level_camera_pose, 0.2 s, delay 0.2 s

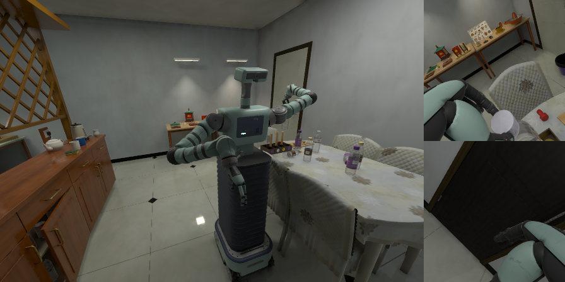R 86 397 515, 0 100 1, 30 1 -95, 81, tips 13 -10 103, 18 89 104, 3 90 105. L 731 193 1572, 27 96 10, 35 -1 -94, 15, tips 13 -20 104, 13 -57 105, 6 -37 52. Base. Camera 675, -1 31 95, 100 4 0
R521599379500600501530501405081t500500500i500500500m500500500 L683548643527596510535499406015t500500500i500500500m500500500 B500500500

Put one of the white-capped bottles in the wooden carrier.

L678550660526596514548500412000t501489497i501511497
